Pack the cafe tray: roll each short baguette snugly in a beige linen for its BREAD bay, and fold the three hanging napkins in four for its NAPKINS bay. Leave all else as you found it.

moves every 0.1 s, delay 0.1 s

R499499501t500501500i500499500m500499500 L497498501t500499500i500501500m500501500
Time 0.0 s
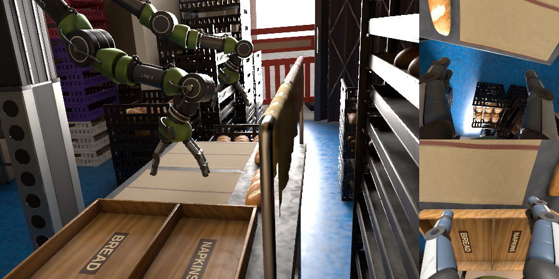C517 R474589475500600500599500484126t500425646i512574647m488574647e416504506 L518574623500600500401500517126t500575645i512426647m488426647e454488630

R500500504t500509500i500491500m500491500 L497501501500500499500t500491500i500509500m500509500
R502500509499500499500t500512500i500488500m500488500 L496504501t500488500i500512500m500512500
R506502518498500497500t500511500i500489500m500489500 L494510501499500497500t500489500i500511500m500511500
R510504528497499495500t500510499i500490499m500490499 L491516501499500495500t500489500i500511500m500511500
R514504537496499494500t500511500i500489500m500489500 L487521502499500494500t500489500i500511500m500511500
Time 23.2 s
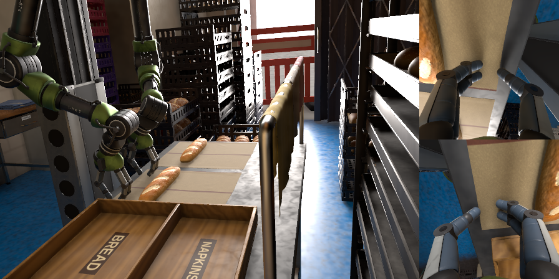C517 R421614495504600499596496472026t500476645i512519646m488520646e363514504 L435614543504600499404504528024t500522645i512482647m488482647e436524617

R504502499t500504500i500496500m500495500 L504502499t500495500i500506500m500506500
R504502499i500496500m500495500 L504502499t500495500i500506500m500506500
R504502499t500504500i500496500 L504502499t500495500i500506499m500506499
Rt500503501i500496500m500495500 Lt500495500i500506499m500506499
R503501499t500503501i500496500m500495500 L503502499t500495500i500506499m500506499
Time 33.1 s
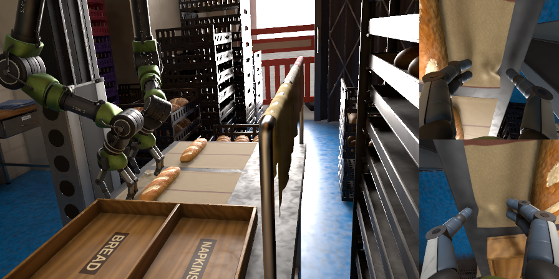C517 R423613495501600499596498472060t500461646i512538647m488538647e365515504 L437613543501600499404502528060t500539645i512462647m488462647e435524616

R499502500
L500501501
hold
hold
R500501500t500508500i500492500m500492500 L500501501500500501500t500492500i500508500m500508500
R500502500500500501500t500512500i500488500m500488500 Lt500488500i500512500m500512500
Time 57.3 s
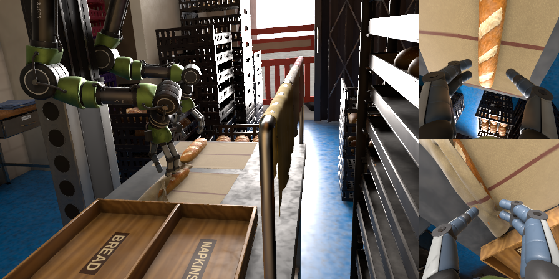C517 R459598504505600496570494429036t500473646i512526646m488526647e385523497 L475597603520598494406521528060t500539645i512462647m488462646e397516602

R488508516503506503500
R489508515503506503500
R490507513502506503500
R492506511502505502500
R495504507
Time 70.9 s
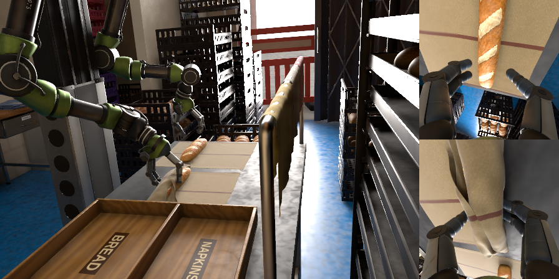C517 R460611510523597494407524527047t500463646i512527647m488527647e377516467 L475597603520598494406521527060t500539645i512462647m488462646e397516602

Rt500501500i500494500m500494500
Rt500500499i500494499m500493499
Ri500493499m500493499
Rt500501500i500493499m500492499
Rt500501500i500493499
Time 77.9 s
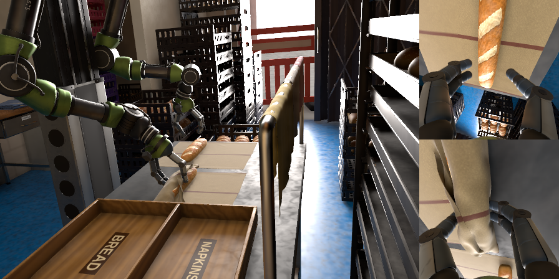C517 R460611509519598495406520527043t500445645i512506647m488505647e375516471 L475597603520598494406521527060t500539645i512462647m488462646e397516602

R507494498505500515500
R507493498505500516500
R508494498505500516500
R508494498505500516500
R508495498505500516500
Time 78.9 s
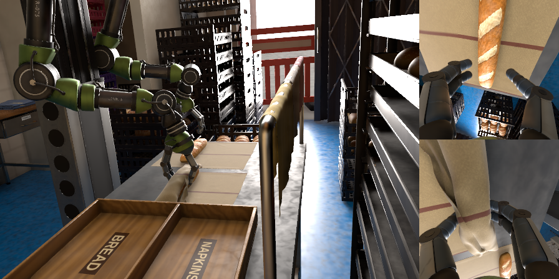C517 R465606508473596508408471527042t500447645i512507647m488506647e384522491 L475597603520598494406521527060t500539645i512462647m488462646e397516602

R508499497505500517500
R508499497505500517500m500489495
R509500497505500517500t500513500
R509500497505500518500
R509501497505500518500
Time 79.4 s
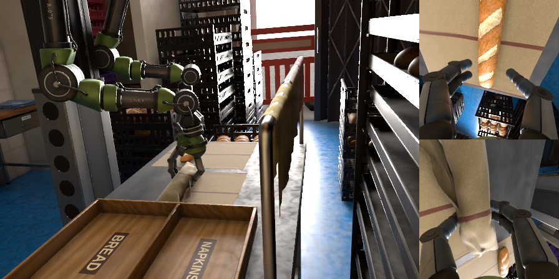C517 R469604507451586515418448524041t500449645i512507647m488507648e399525495 L475597603520598494406521527060t500539645i512462647m488462646e397516602

R508501497505500517500t500512500i500487495
R507501497504500516500m500487495
R506501498504500514500t500507501i500490497m500490497
R505502498503500512500t500506501m500491497
R504502498503500510500
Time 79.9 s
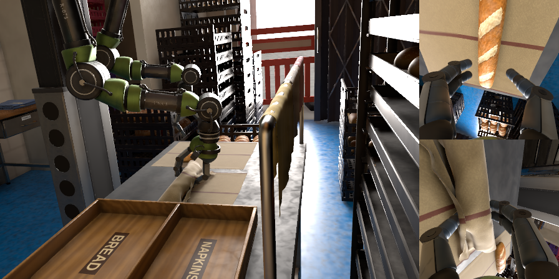C517 R472603506432570520432429519040t500451645i512508648m488507648e416525496 L475597603520598494406521527060t500539645i512462647m488462646e397516602

R502502498502500508500m500490496
R501502499501500506500t500506500
hold
R499502500
hold
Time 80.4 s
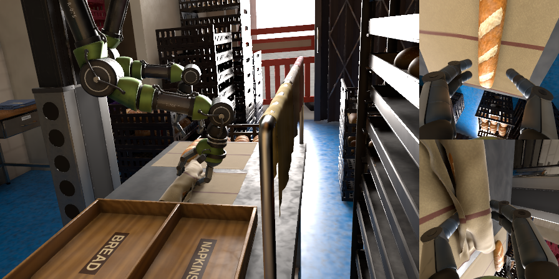C517 R474603506424561522441421517040t500451645i512508649m488507648e425524496 L475597603520598494406521527060t500539645i512462647m488462646e397516602

hold
hold
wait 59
R498503500
R498504500
hold
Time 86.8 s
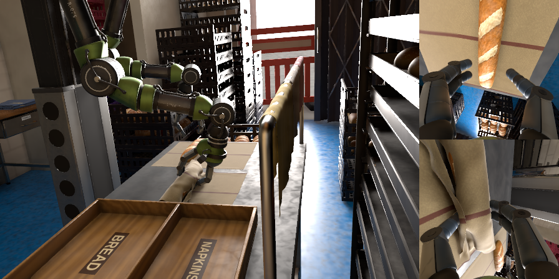C517 R474603506424561522441421517040t500451645i512508649m488507648e425524496 L475597603520598494406521527060t500539645i512462647m488462646e397516602

hold
hold
hold
hold
hold
hold
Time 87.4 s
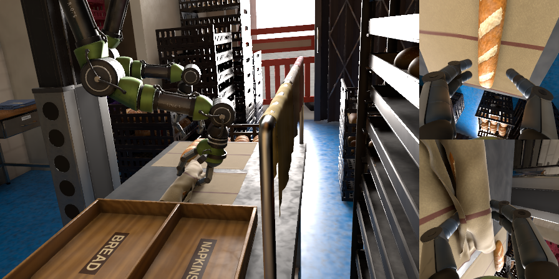C517 R474603506424561522441421517040t500451645i512508649m488508649e425524496 L475597603520598494406521527060t500539645i512462647m488462646e397516602

Rt500491499i500499500m500499500
Rt500488499i500499500m500499500
Rt500488499i500499500m500499500
Rm500499500
Rt500496500
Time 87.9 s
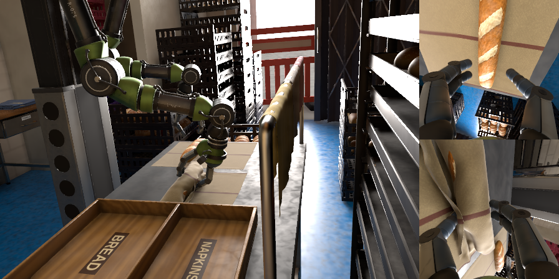C517 R474604506424561522441421517047t500445645i512508649m488509649e425524496 L475597603520598494406521527060t500539645i512462647m488462646e397516602

Rt500499500
Rt500500501
Rt500501500
R498502501i500501500
hold
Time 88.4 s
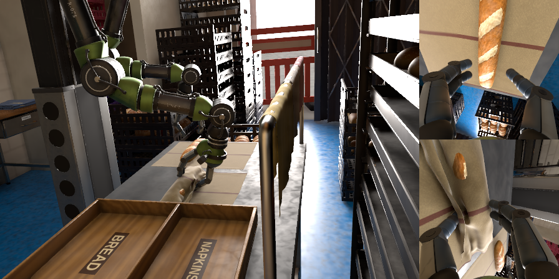C517 R474604506424562522441421517044t500446646i512508649m488508649e425524496 L475597603520598494406521527060t500539645i512462647m488462646e397516602

hold
hold
R501500499500501499500t500520500i500522498m500522498
R503499498t500514500i500530498m500531498
R508498497499500497500t500511500i500527499
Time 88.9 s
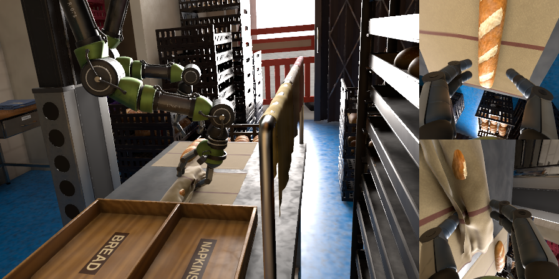C517 R474604506424562522441421517044t500450646i512512649m488511649e425524496 L475597603520598494406521527060t500539645i512462647m488462646e397516602

R511496496498500496500t500501500i500522499m500522499
R512496496498500494500t500495500
R511495497497500492500t500493500
R507496498497500491500i500503499
R503495499497500490500
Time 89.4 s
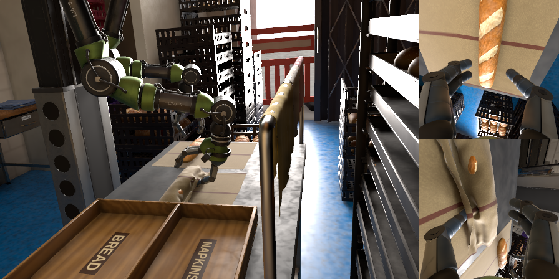C517 R478603504429567521436426519069t500457646i512544647m488543647e425524496 L475597603520598494406521527060t500539645i512462647m488462646e397516602

R500494499497500489500
R499494500496500488500
R499494500496500487500
R499495500496500487500
R499495500496500487500
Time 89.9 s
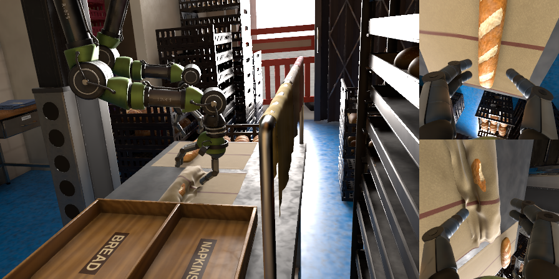C517 R480601504441579518424438523073t500454645i512545646m488544647e416525496 L475597603520598494406521527060t500539645i512462647m488462646e397516602

R498495500496500487500
R498496500496500487500
R498497500496500487500
R498497501496500488500
R498498501496500488500
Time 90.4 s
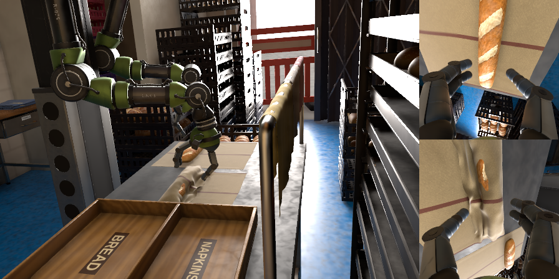C517 R480600504457590513414456525073t500454645i512545646m488544647e404525496 L475597603520598494406521527060t500539645i512462647m488462646e397516602

R497498501496500487500
R496499501496500487500
R495499501496500487500
R494499502496500487500
R493499502496500487500
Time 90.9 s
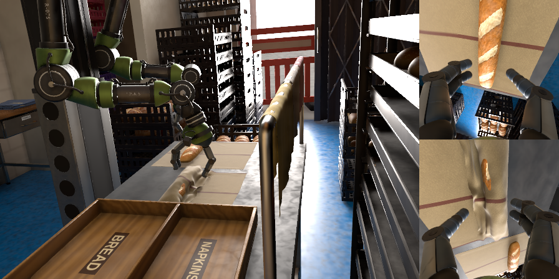C517 R479599504475596507408474528073t500454645i512545646m488544647e393524494 L475597603520598494406521527060t500539645i512462647m488462646e397516602

R492499502496500487500
R492499503496500487500
R492499503496500487500
R491500503496500487500
R491500503496500487500
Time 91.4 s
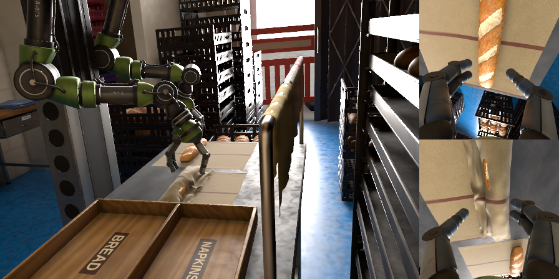C517 R477599505494600502404494529073t500454645i512545646m488544647e382522490 L475597603520598494406521527060t500539645i512462647m488462646e397516602

R491500503496500487500
R491500503496500487500
R491500503496500487500
R491501503496500487500
R491502503496500487500
